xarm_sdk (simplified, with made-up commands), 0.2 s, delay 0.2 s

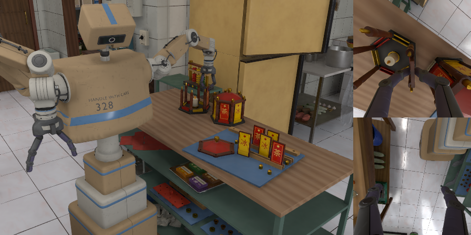R 289 -372 243, 0 0 -100, 0 100 0, 126, tips 0 -74 146, 0 74 147. L -105 782 143, 0 0 -100, 88 48 0, 2, tips 0 11 145, 0 -8 146. Base. Camera 1258 -743 790, -68 63 -38, 68 73 1
right.set_servo_cartesian([288.6, -371.8, 243.3, -180.0, -0.1, 180.0])
right.set_gripper_position(850)
right.move_thumb(0.0, -74.4, 146.1)
right.move_index(0.0, 73.6, 146.7)
left.set_servo_cartesian([-105.3, 781.5, 142.8, -180.0, 0.1, 118.6])
left.set_gripper_position(14)
left.move_thumb(0.0, 10.8, 145.4)
left.move_index(0.0, -8.0, 146.3)
base.move(0.0, 0.0, 0.0)

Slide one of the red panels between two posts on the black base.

right.set_servo_cartesian([288.7, -371.8, 243.2, -180.0, -0.1, 180.0])
left.set_servo_cartesian([-109.3, 781.1, 139.1, -179.9, 0.0, 118.5])
left.set_gripper_position(0)
left.move_thumb(0.0, -3.1, 138.9)
left.move_index(0.0, 13.0, 135.2)
base.move(-0.2, 0.0, 0.0)
